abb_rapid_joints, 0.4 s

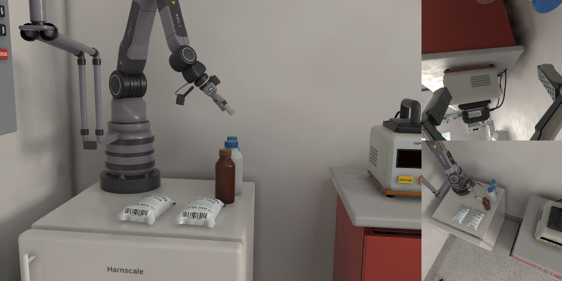R joints 40 20 137 -88 -35 37, 348 -141 274, 63 22 -75, -33 94 0, 92. Camera 484 -1396 406, -15 97 -17, 99 15 0
MoveAbsJ [39.7,19.9,136.8,-88.0,-34.9,36.7], vmax, fine, tool0;
g_MoveTo 91.5;

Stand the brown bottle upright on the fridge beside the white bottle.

MoveAbsJ [39.2,19.2,135.1,-91.1,-34.8,41.0], vmax, fine, tool0;
